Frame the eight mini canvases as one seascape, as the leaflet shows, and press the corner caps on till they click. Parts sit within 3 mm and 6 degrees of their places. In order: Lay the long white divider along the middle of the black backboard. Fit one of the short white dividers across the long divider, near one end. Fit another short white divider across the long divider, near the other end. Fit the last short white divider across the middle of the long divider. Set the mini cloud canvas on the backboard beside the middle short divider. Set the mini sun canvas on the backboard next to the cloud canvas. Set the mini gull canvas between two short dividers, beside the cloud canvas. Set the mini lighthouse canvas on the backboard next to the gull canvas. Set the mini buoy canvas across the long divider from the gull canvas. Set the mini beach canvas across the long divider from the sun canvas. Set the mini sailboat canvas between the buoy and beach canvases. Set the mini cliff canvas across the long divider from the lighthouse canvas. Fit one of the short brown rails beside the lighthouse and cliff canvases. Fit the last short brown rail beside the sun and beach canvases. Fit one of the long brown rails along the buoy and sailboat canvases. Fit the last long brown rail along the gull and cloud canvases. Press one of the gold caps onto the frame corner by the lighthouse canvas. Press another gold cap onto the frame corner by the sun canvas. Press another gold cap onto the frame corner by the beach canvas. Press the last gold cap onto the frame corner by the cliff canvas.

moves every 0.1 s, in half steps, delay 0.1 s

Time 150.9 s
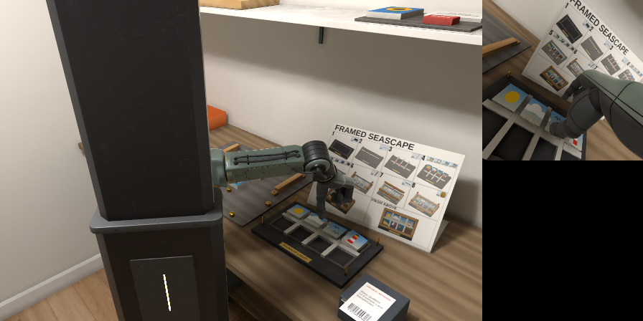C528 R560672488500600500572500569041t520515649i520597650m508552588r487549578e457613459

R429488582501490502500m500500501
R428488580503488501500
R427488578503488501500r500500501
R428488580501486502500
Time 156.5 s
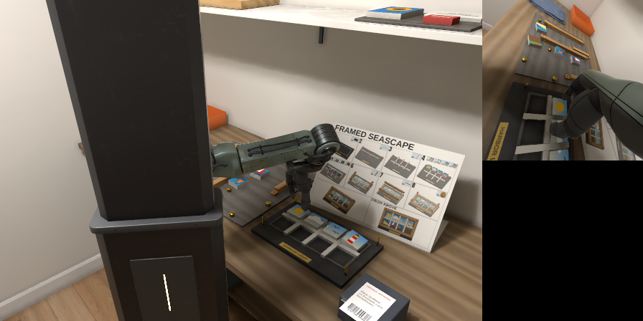C528 R541669493505599488466513593041t520514649i520597650m508552589r487549580e466612461

R595504448492474498500
R597504447492472498500
R589504442494472497500
R582508437495472496500
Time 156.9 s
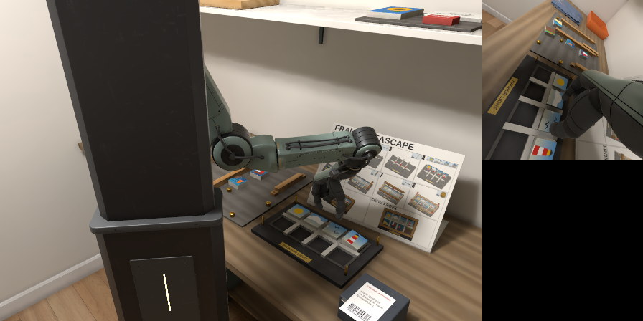C528 R563670481509598485447517583041t520514649i520597650m508552589r487549580e490605461

R567514439496476498500
R549518444496480498500
R530520460496486498500
R512522481
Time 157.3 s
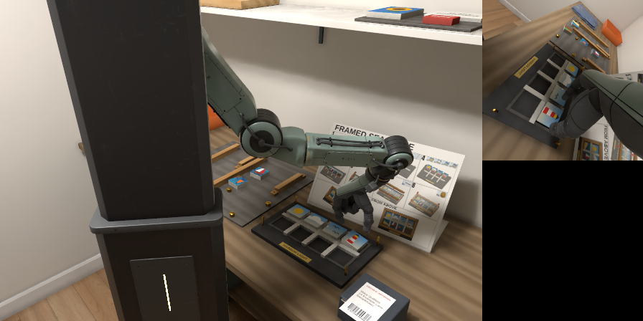C528 R576674468513598486434519572041t520514649i520597650m508552589r487549580e508595459

R501518495498498497500
hold
hold
hold
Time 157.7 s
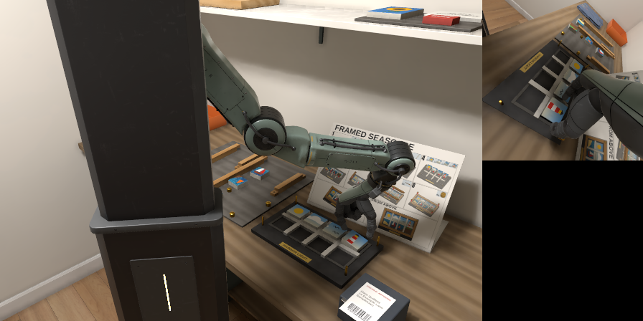C528 R577677467515598485433521571041t520514649i520597650m508552589r487549580e510594458

R500502500
R498510501
R498516501
R500518500
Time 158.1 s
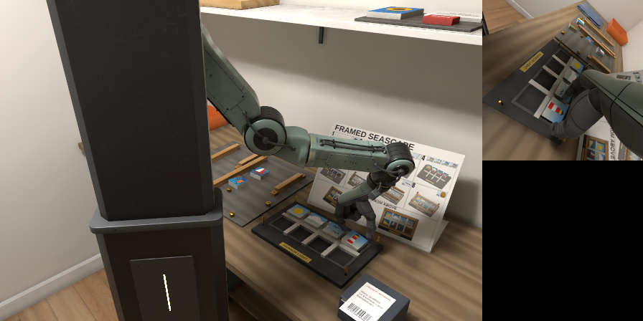C528 R577679467514598485433521571041t520515649i520597650m508552589r487549580e510594458

R500514500
R502508499
R502504496
R504502495
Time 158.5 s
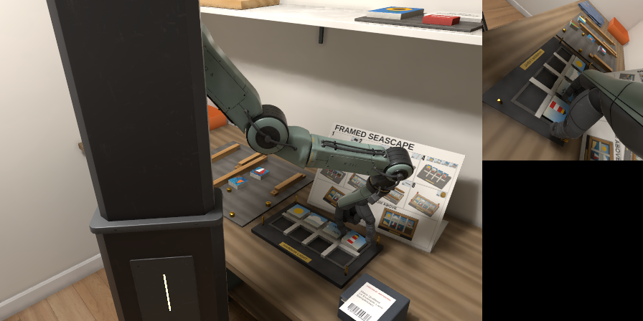C528 R577681467515598485433521571041t520514649i520597650m508552589r487549580e512593458

R502500496
R502500496
R502500496
hold
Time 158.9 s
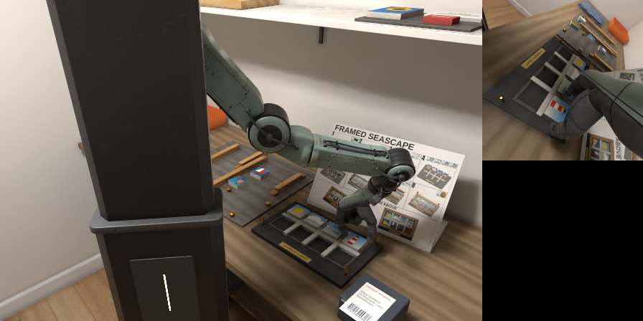C528 R578681466515598485433521571041t520514649i520597650m508552589r487549580e513592457

hold
hold
R490488510500496500500
R478476522501492502500
R458474540501484502500
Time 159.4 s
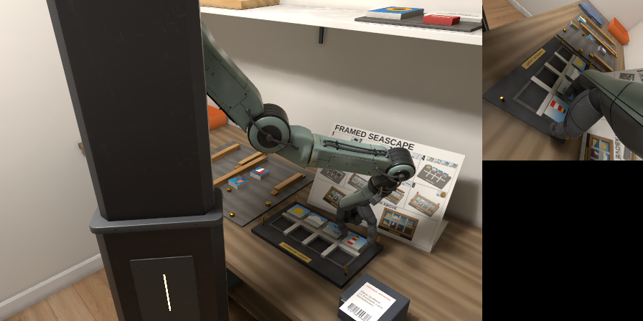C528 R578680466515598485432521570041t520514649i520597650m508552589r487549580e512593458

R446476559502476503500
R437482575502470503500
R436488585503466505500
R439492590503466505500
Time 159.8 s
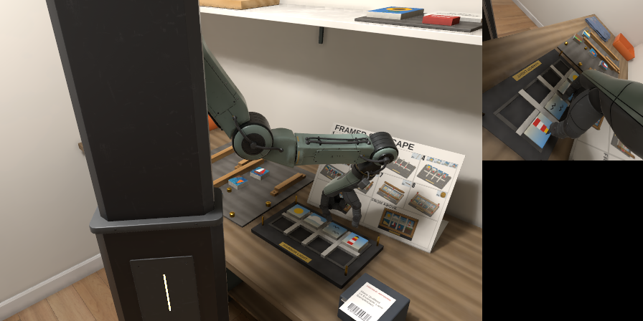C528 R567675478516598489421519558041t520514649i520597650m508552589r487549580e501600463

R446494595503466505500
R450496598503468505500
R453496598502472508500
R453498598502474508500
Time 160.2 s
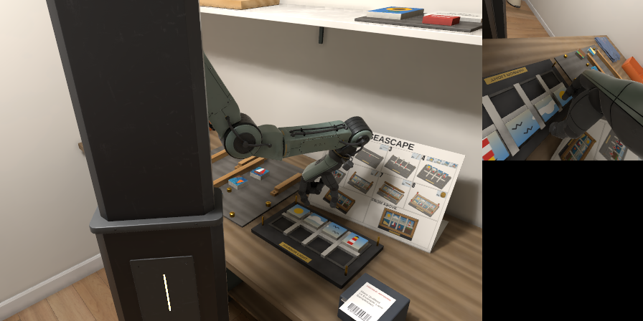C528 R554673499515599494408516536041t520514649i520597650m508552589r487549580e494602472

R453498598503474505500
R453498598502474503500
R452498597502474503500
R449500596503474505500
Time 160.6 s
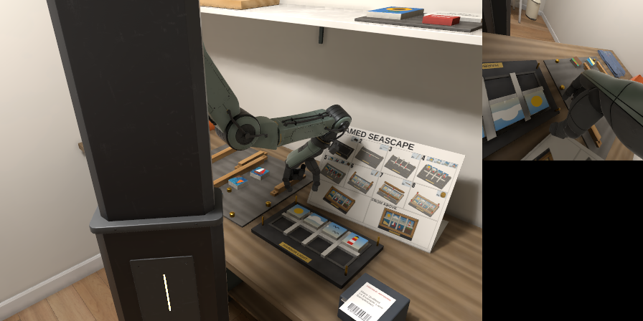C528 R543673521512599497402512516041t520514649i520597650m508552589r487549580e493601482

R449500596503476505500
R445500594502476503500
R441500591500474504500
R438500589500474504500
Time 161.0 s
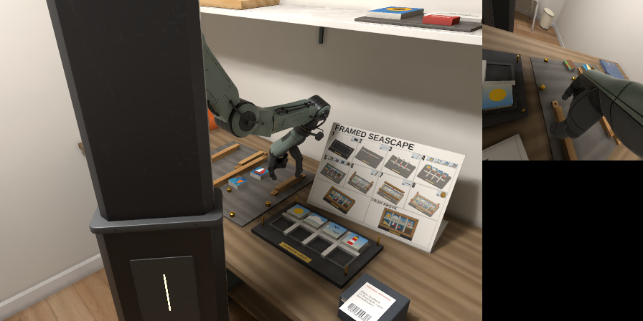C528 R531673543509600500400509497041t520514649i520597650m508552589r487549580e492597495

R436500590502474503500
R430500584503472505500
R426500577501470506500
R422502565500466504500
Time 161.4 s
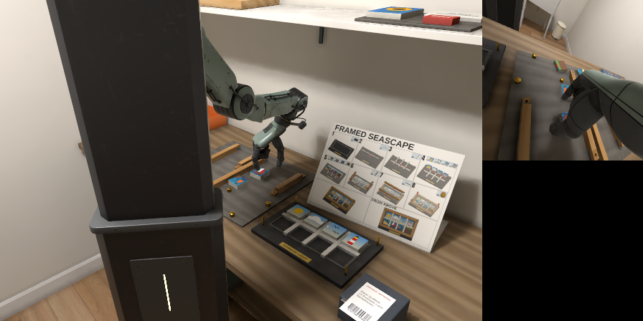C528 R517673562506600501403506476041t520514649i520597650m508552589r487549580e490590510

R418504547500464504500
R419508512499464505500
R426512480499464505500
R445514453499472505500
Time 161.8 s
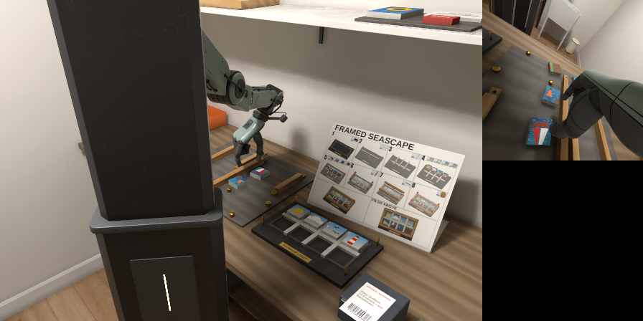C528 R499675572503600501413503450041t520514649i520597650m508552589r487549580e483586520

R469514442499482503500
R485516453498490501500
R493514472498494501500
R499508489
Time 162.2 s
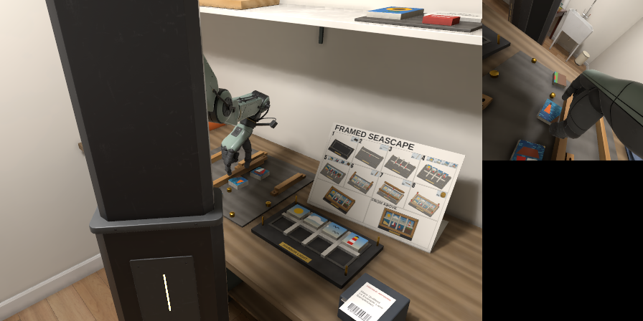C528 R490678561501600500422501437041t520515649i520597650m508552589r487549580e475596511

hold
hold
R501498497
hold
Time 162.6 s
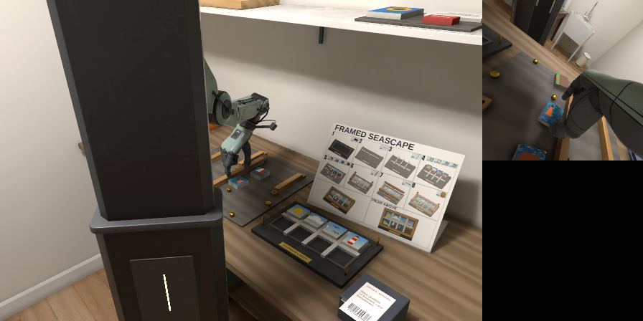C528 R490679560500600500423500436041t520514649i520597650m508552589r487549580e474596510

R500500500
R500504500
R500520500
R501536497
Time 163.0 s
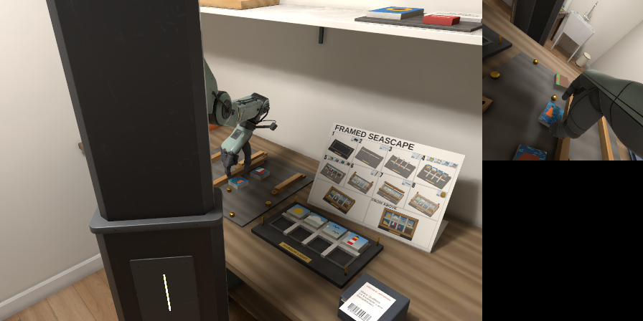C528 R490679560500600500423500436041t520514649i520597650m508552589r487549580e474597510

R501538497
R500530500t500502500i500498500
R501520502t500505500i500495500
R500514500
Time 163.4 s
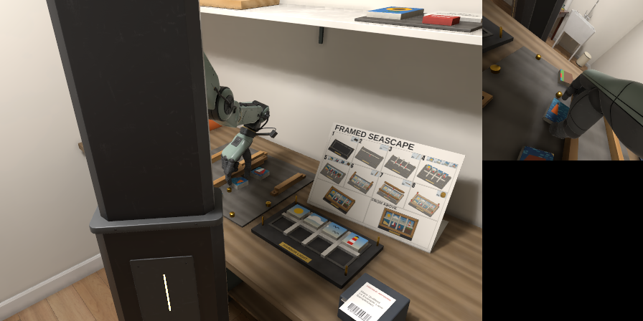C528 R490687559500600500423500436041t520515649i520597650m508552589r487549580e476594513

Rt500505500i500495500
Rt500504500i500495500
R500500500t500499500i500499500
Rt500503500i500497500r500500499
Rt500507499i501493499m500500497r500500497
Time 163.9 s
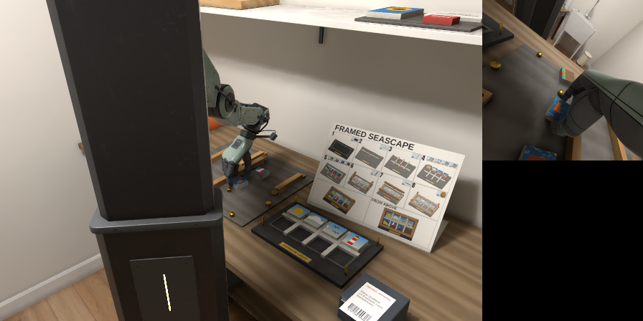C528 R490689559500600500423500436034t520519649i520592650m508552589r487549580e477593514

Rt500511499i501490499m500500496r500500496
R500496500
R500482500t501511499i501489499m500500496r500500497
R502464499500502500500m500500496r500500497
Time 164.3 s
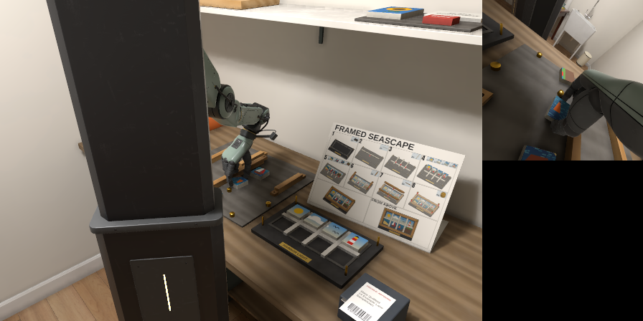C528 R490688559500600500423500436032t519520649i520591650m508552585r487549576e477593514

R509456495500510500500m500500496r500500497
R518456492500520500500i501489498m500500496r500500497
R528466489500530500500m500500496r500501497
R536480486500536500500
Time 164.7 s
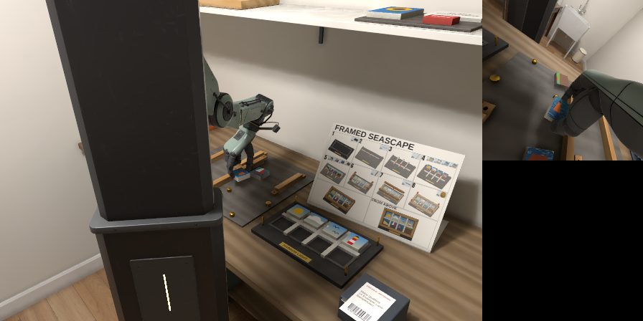C528 R493678558500600501417501445032t520520649i519590650m508552580r487549572e476597508

R537488484500536500500m500501497r500501497
R535490485500536500500
R534494483500536500500
R533496481500536500500m500501499r500501498
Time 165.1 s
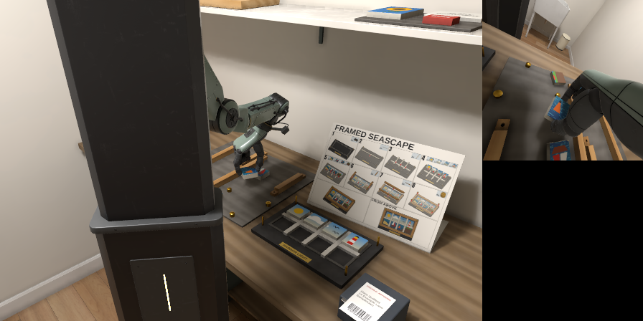C528 R501675555500600501405501470033t520520649i519590650m508553577r487550569e479599501

R533496481500538500500
R536498482500538500500
R535500480500536500500
R531500478500536500500
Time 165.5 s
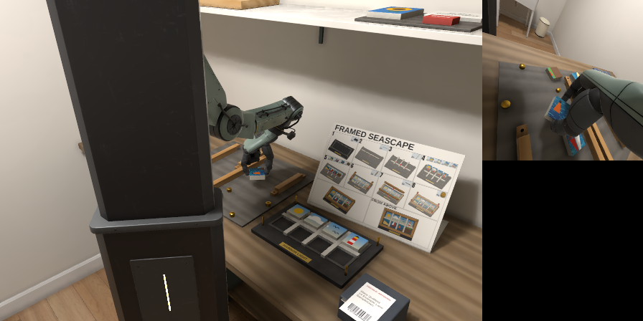C528 R509675551500600500400500499033t520520649i519590650m508554576r487551567e482601495

R531498478500536500500
R531500478500536500500
R531500478500536500500
R532500475500536500500
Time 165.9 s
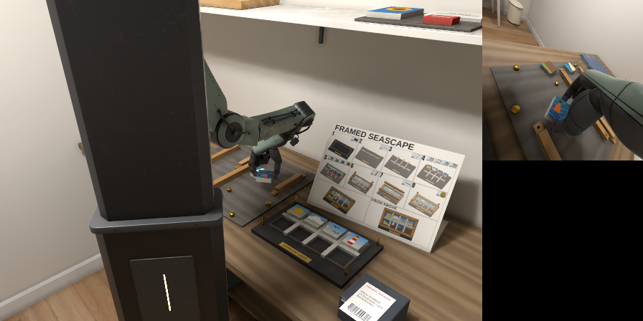C528 R516675546500600500404500527033t520520649i519590650m508554576r487551567e483604488

R531500473499536498500
R529500474499536498500
R528500472502536499500
R529500470502536499500
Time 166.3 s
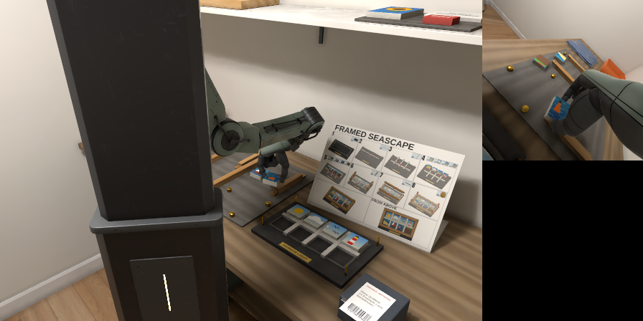C528 R523675540500600500415500553033t520520649i519590650m508554576r487551567e482606481

R529500470500536500500
R529500470500536500500
R528500468499536498500
R527500466499536498500
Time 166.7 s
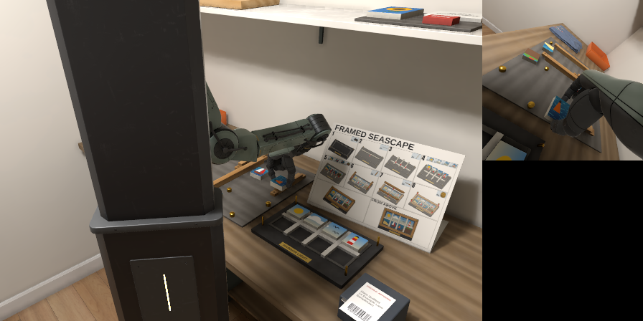C528 R529675533500600500433500575033t520520649i519590650m508554576r487551567e479608475

R526500465500536500500
R526500465500536500500
R525502463499536498500
R525500463499536498500
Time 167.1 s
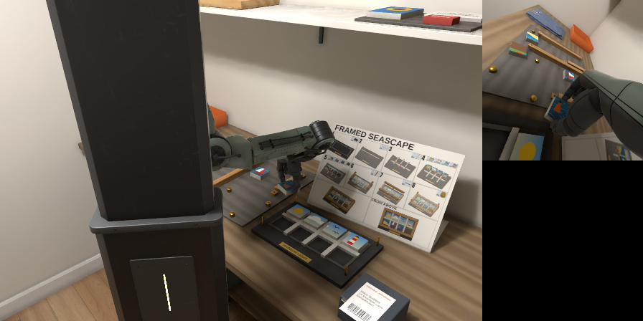C528 R535675526500600500457500590033t520520649i519590650m508554576r487551567e474610469

R524500461499536498500
R525500458499536498500
R522500458500536500500
R521500456500536500500
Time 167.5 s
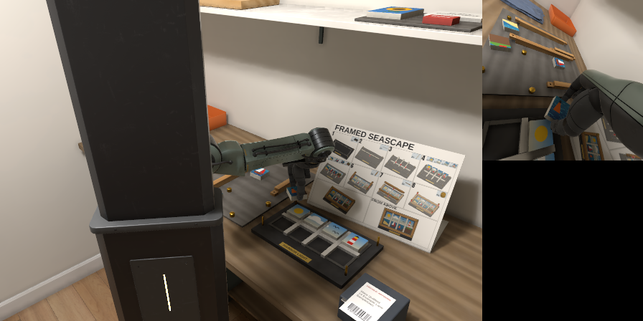C528 R541675517500600500484500599033t520520649i519590650m508554576r487551567e469612464

R522500453499536498500
R522500450499536498500
R519500448500536500500
R518500446499538498500
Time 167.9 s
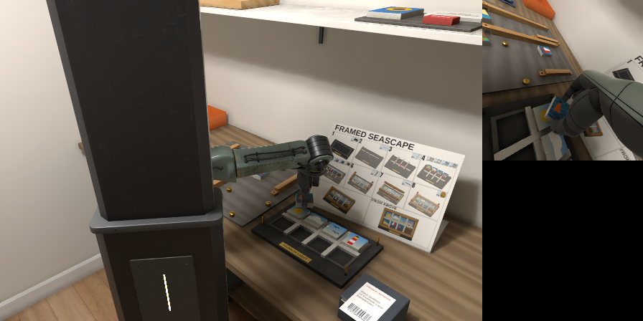C528 R546675506500600500513500599033t520520649i519590650m508554576r487551567e463613461

R517502444497538499500
R515500441497536499500t500511499r499501500
R512500436499536498500
R511500431500536500500
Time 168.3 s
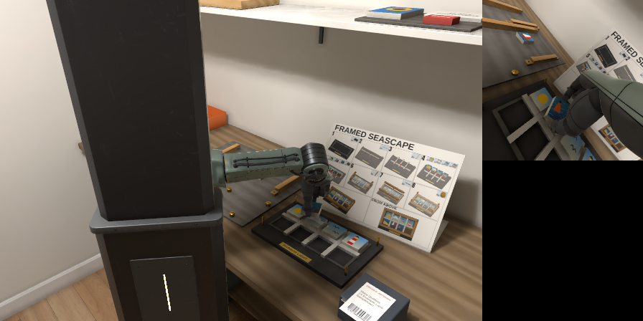C528 R549675493500600500540500591033t520520649i519590650m508554576r486551567e457613459

R509502423498536501500
R506506418497536499500
R502512418497532499500
R499518425497526499500
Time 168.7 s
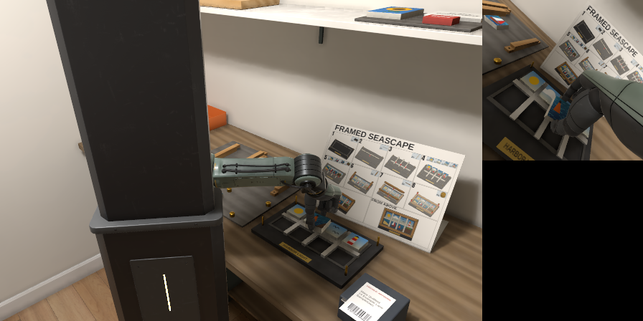C528 R551676476500600501564500577033t519520649i519590650m508554576r486552567e451614459

R497526446498518501500
R498532471498508501500
R500524491497502499500
R500514500
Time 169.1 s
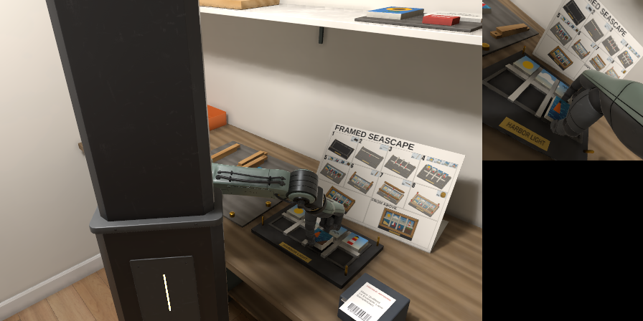C528 R551682465499600500572500569033t519520649i519590650m508554576r486552567e449614459

R498508501
hold
hold
R500500500
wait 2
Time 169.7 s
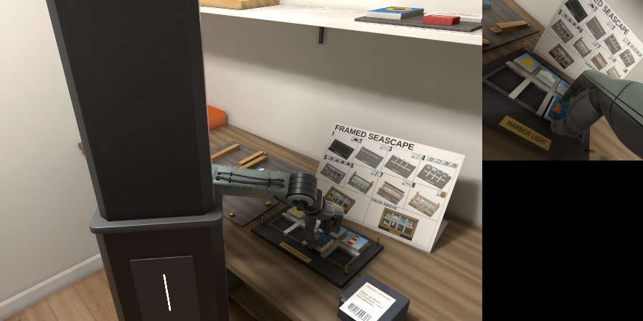C528 R551683465500600500572500569033t519520649i519590650m508554576r486552567e449614459

hold
R500502504
R500504509
R500506507
R498508501
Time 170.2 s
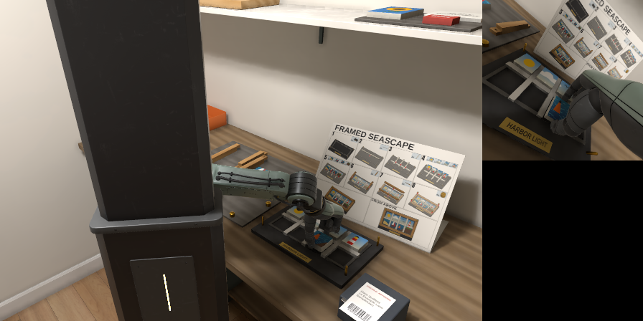C528 R551684467500600500572500569033t519520649i519590650m508554576r486552567e449614459

R499508498
R500506500
R500504500
R500504500
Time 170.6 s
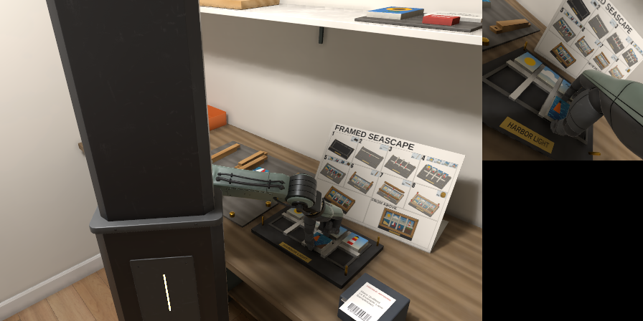C528 R551685467500600500572500569033t519520649i519590650m508554576r486552567e449614459

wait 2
R500500500t500506499i501495499
Rt500501500i500499500
Rt500499500i500501500
hold
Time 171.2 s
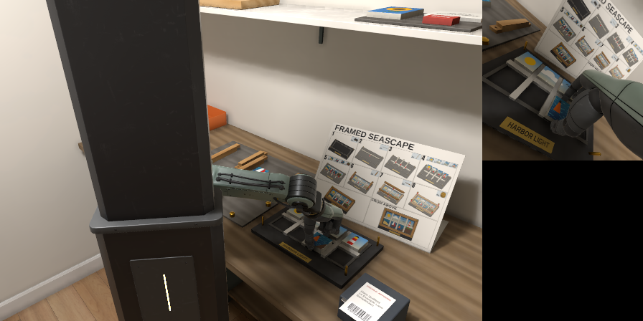C528 R551685467500600499572501569034t519519649i519591650m508554576r486552567e449614459

Rt500499500i500501500
R500498500t500499500
R499492498503500498500t500495500i500504500
R499488498504500495500t500496500
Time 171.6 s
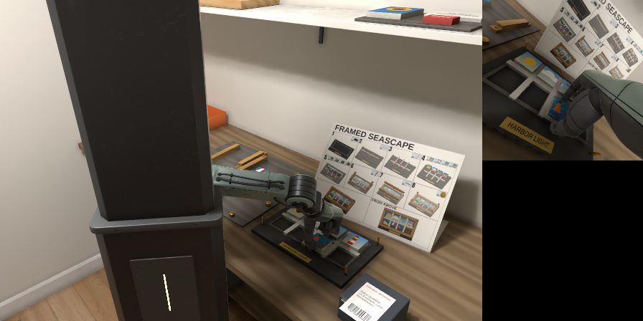C528 R551685467500600500572500569037t519518649i519592650m508554576r486552567e449614459

R502490503504500495500t500498500m500499504r500498504
R507494508504500495500m500499507r500499506
R510498510504500495500t500501500m500500507r501499506
R509500508503500498500m500500507r501499507
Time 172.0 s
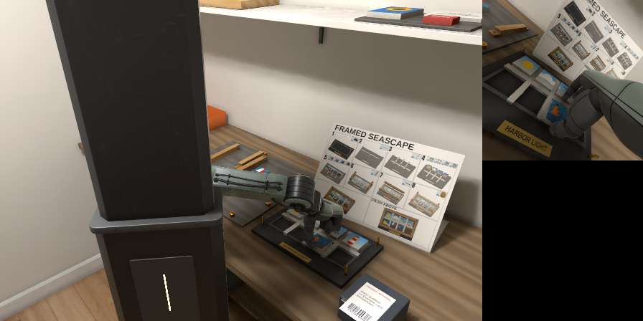C528 R552683468504600503572495569041t519515649i519596650m508553581r486550572e448614459

R506500503502500499500m500499506
Rm500499505r500498504
R498500501r500499502
Rt500501500m500500502r500499502
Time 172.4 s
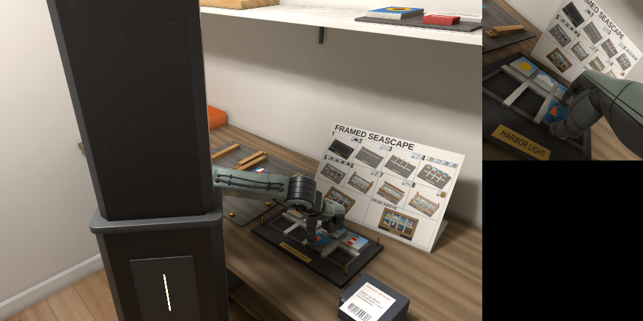C528 R553683468505600504572494569040t519515649i519596650m508552588r487549578e449614459

hold
Rr500500501
R500490500
R498474504500498500500
R488460519500492500500t500499500i500502500
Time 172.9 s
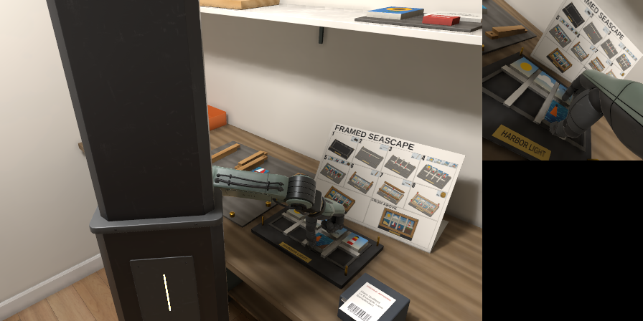C528 R553682469505600504572494569039t519516649i519596650m508552590r487548580e449614459

R473450541500482500500
R460454562500472500500
R451462579501466502500
R449470589501466502500
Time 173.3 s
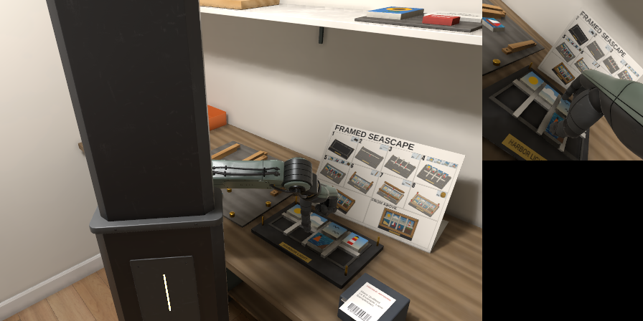C528 R547673477505600505563494578041t519515649i519597650m508552590r487548580e444613459

R450478593501468502500
R449484596501472502500
R452486597501476502500
R453486598501482502500
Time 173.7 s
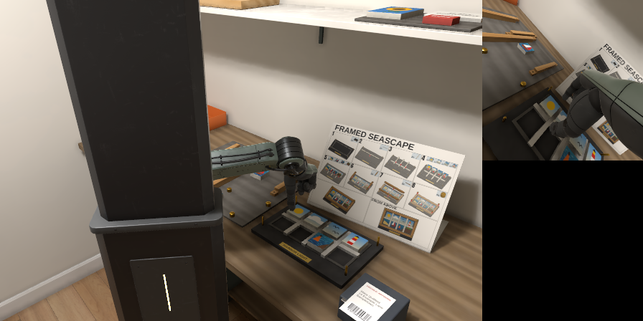C528 R536667497503600504543495590041t519515649i519598650m508552590r487548580e440613458

R453488598501490502500
R453490596
R453492591
R450492586503504501500
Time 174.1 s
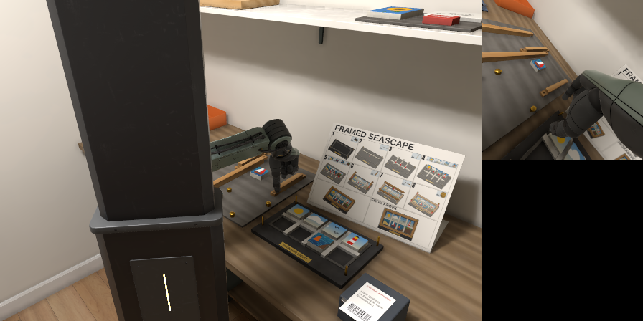C528 R525664519502600503535497594041t519515649i519598650m508552590r487548580e439613454

R447494581501508502500
R442496577501510502500
R438496570503510501500
R435498564502510499500
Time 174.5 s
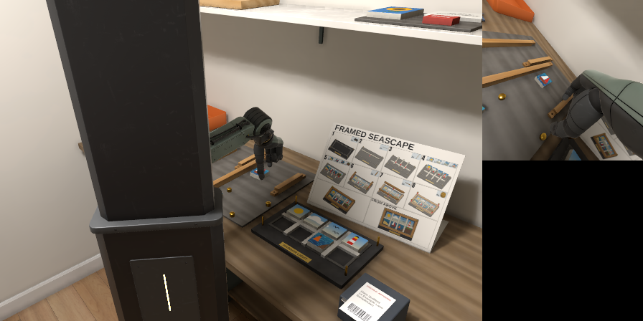C528 R513663536501600502539498592041t519515649i519598650m508552590r487548580e440613450

R432498562500510500500
R427498558501510502500
R423500555503510501500
R419502551501506502500
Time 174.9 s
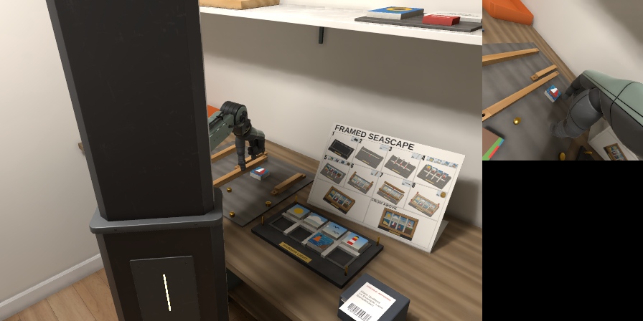C528 R498662550502600501547498588041t519515649i519598650m508552590r487548580e442613447

R414502547501504502500
R409504543501504502500
R403506537499504503500
R400508530
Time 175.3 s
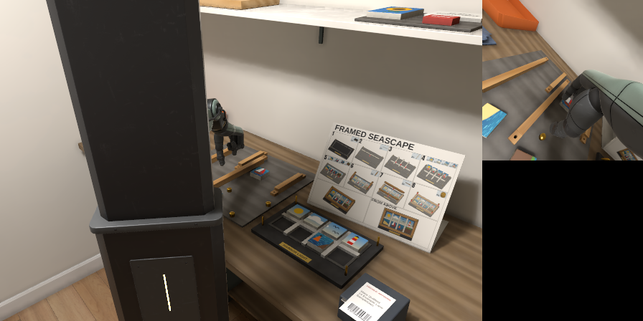C528 R479663560502600502551498586041t519515649i519598650m508552590r487548580e447613448

R397512522
R399526505499498503500
R407538491
R434548485499498503500
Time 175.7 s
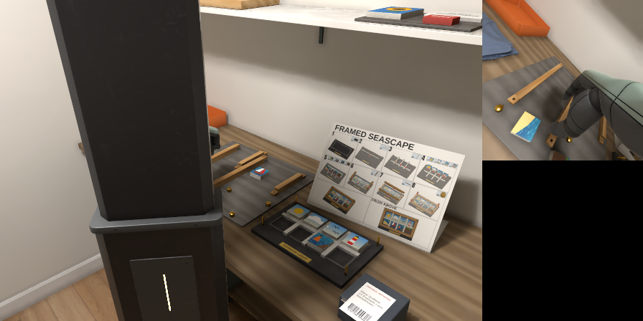C528 R456666565501600501552499586041t519515649i519598650m508552590r487548580e450613450

R463554484
R484546488499498503500
R494532494
R499516498
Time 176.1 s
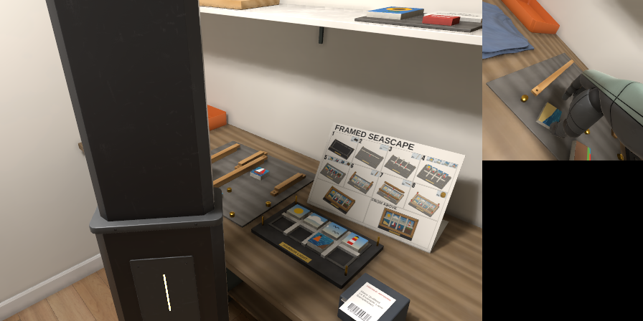C528 R446677562501600500551499586041t519515649i519598650m508552590r487548580e452613449

hold
hold
R500520500
R502538499
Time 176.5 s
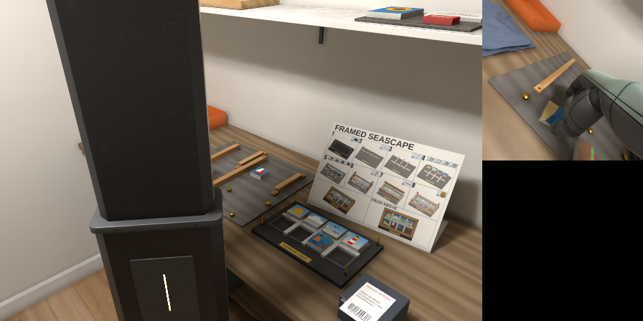C528 R446679562500600500551499586041t519515649i519598650m508552590r487548580e452613449

R500538500
R500530500t500502500i500498500
R500522500t500505500i500495500
R500514500
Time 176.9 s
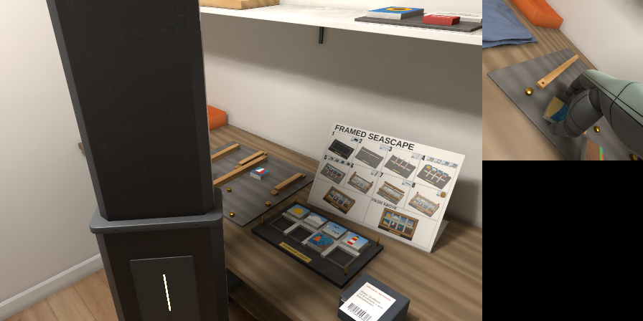C528 R446687561500600500551500586040t519515649i519597650m508552590r487548580e451613450

R500506500t500504500i500495500
Rt500504500i500495500
Rt500499500i500499500
Rt501503499i501497500m500500499r500500499
Rt501507498i501493499m500500496r500500497
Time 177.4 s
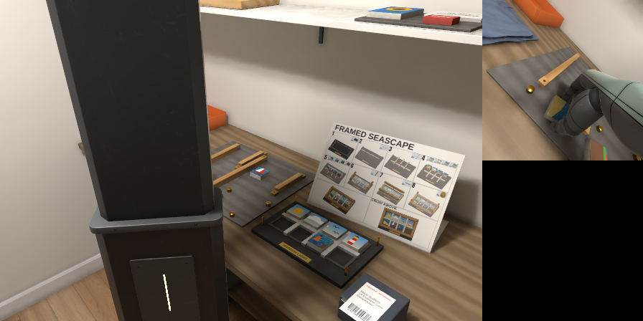C528 R446689561500600500551500586034t519520649i519592650m508552590r487548580e451613450

Rt501511499i502490499r500500496
R500498500t500509499m500500496
R500482500t500510499i501489499m500500496r500500496
R504462500m500500496
